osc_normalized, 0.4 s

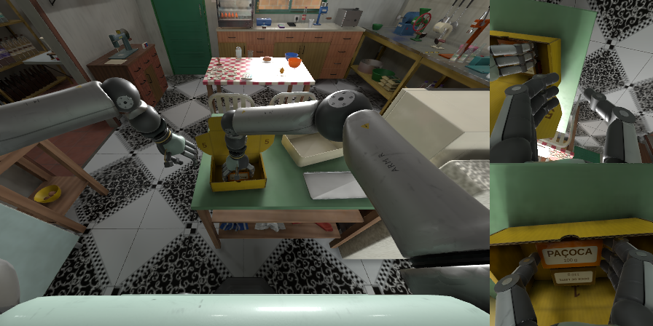R 580 29 59, 5 -1 -100, -8 100 -1, 95, tips 0 -59 145, 23 54 146, 0 54 147, -23 54 147. L 570 231 175, 20 -19 -96, -8 97 -21, 40, tips 0 30 145, 23 -28 147, 0 -28 147, -23 -27 147. Base. Head 0 49. Camera 135 2 659, 66 0 -75, 0 -100 0

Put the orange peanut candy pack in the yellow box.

[-0.004, 0.001, -0.040, 0.000, 0.000, 0.000, -0.27, 0.000, 0.000, 0.000, 0.000, 0.000, 0.000, 0.000, 0.000, 0.000, 0.000, 0.000, 0.000, -0.002, 0.001, 0.001, 0.000, 0.000, 0.000, 0.36, 0.000, 0.000, 0.000, 0.000, 0.000, 0.000, 0.000, 0.000, 0.000, 0.000, 0.000, 0.000, 0.000, 0.000, 0.000, 0.000, 0.000]
